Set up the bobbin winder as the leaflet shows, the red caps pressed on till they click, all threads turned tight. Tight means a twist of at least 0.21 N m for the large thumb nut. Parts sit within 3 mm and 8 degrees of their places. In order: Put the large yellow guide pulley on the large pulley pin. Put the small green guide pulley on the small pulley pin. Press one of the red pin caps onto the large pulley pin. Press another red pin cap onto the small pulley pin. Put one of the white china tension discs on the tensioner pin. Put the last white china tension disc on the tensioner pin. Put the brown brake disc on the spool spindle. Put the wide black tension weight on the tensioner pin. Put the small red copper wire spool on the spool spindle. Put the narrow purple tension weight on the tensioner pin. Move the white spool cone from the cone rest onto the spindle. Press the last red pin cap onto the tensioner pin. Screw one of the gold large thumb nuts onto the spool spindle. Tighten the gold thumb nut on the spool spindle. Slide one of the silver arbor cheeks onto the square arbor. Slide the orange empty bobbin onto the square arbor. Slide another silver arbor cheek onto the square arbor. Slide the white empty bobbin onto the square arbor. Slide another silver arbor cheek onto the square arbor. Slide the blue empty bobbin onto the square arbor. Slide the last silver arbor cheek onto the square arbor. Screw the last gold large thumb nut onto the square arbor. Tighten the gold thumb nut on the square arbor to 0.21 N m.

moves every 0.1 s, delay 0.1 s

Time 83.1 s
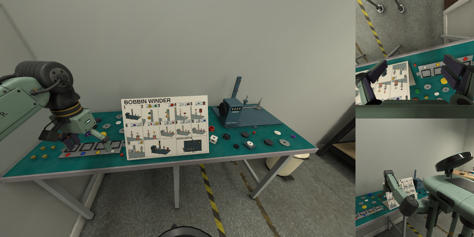C535 R421584318500600500401500514120e417547231

hold
R500497500
R500490500e500491500
R500482500e500482500
R500478500e500477500
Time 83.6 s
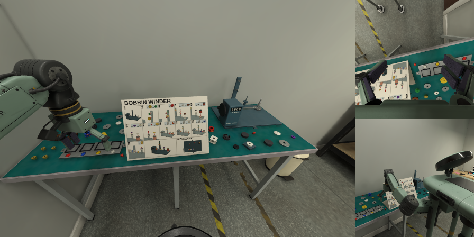C535 R421583318500600500401500514120e417548231

R500481500e500479500
R500487500e500485500
hold
hold
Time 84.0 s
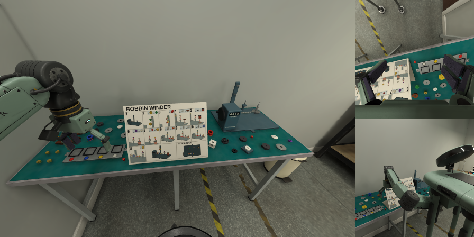C535 R421584318500600500401500514120e417547231

hold
R500499500
hold
R499498503501500501500
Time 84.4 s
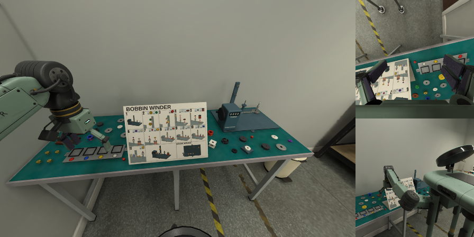C535 R421584318500600500401500514120e417547231

R496496510504500502500
R492492519507501504500
R488488530511501507500e495506512
R485484538514501509500e493511516
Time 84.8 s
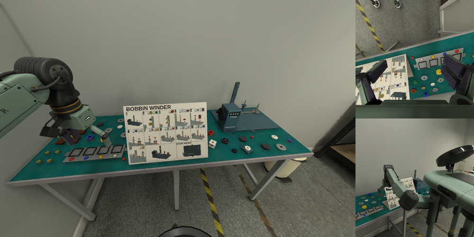C535 R418581325494599509401493515120e417548234

R483483543516501510500
R481482544517501511500
R481481545518501511500
R482480544518502511500e499501510
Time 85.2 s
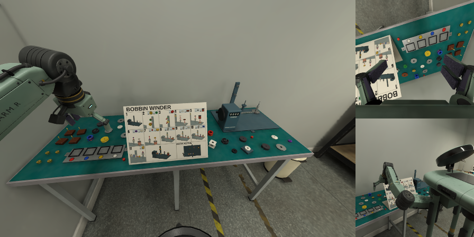C535 R411574343481593531404476513120e415551240

R482480545518502512500e500500510
R482480544517501511500e499502511
R482481544518501511500e498505513
R482481545518501511500e498506513
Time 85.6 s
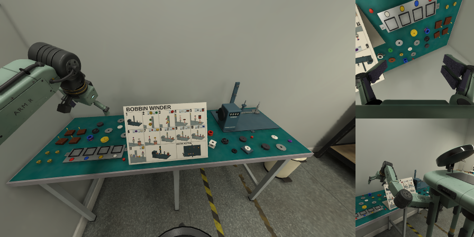C535 R404566359470581550408462508120e415551244

R481480545518501511500e498508514
R482480545518501511500e498509516
R482480544518501511500e498510516
R483480543518502512500e499509517
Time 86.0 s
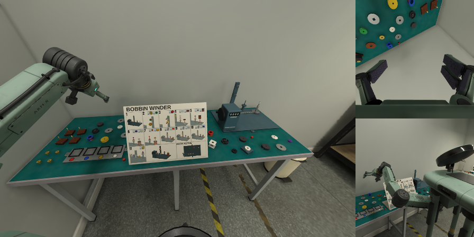C535 R397558378460561568415447498120e414554251

R486477541517503512500
R489476538517503513500
R493473533516503513500
R497471529516504514500
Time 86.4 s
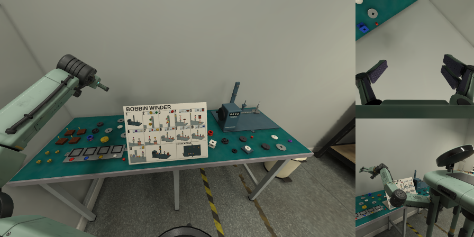C535 R391547395454534582426434486120e414558260

R501468526515506514500e500508512
R502467523514506515500e501506511
R505466520513506515500
R508467518513506515500
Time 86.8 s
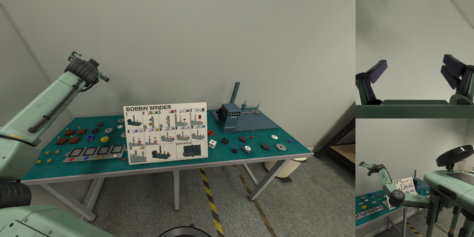C535 R392534405457508590439424478120e415561266

R511466517513507514500
R513468515513508513500
R518468513513510513500
R521470511513511512500
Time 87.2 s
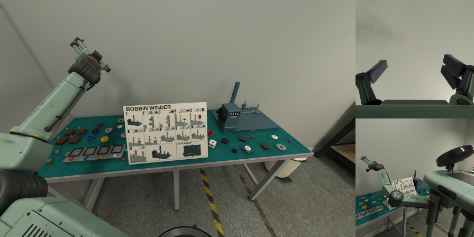C535 R397522411467487593450418471120e415564270

R525471510512511511500
R528473508512512510500
R531475506511514510500
R532479504510515510500
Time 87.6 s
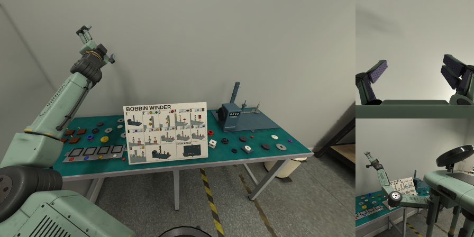C535 R409509415489466593458417464120e416569277

R534483503509515511500
R537488501507515511500
R538493499505515511500
R538497497503515512500
